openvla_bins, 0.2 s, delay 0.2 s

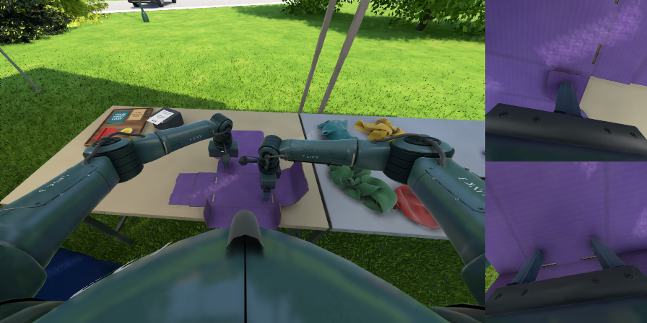R 84 99 628, 1 66 75, 1 -75 66, 88. L -72 15 694, 0 66 75, -100 -2 1, 0. Base. Head 1 49. Camera 551, 0 -66 -75

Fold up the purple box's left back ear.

128 128 128 128 128 128 205 121 137 97 128 128 128 0 128 128 128 128 128
